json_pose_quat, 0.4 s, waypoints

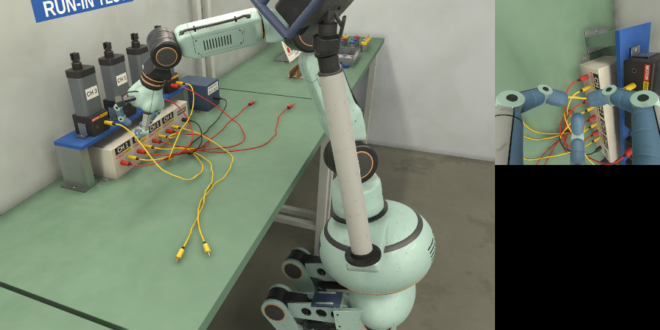R 515 249 183, 48 2 -88, 66 -67 34, 28, tips 0 -22 132, 19 11 133, -19 11 133. Base. Camera -189 1077 631, 36 -80 -48, -92 -40 -3
{"arm": {"position": [0.515, 0.249, 0.183], "rotation": [0.092, 0.885, 0.397, 0.227], "gripper": 0.028, "thumb": [0.000, -0.022, 0.132], "index": [0.019, 0.011, 0.133], "middle": [-0.019, 0.011, 0.133]}, "base": [0.000, 0.000, 0.000]}

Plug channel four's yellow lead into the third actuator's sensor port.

{"arm": {"position": [0.457, 0.286, 0.158], "rotation": [0.051, 0.782, 0.601, 0.157], "thumb": [0.000, -0.022, 0.133]}}
